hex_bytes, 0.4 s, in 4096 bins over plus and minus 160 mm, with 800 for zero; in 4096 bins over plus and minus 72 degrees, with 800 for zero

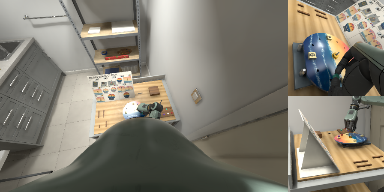R -16 894 364, 0 100 0, -84 0 54, 2, tips 23 40 128, 24 70 130, 8 54 76, -13 51 68. Base. Camera 968, 0 85 53, 100 0 0

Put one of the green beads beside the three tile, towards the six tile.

8178028AD800800800FF4800800800800800800800800800800800800800800800
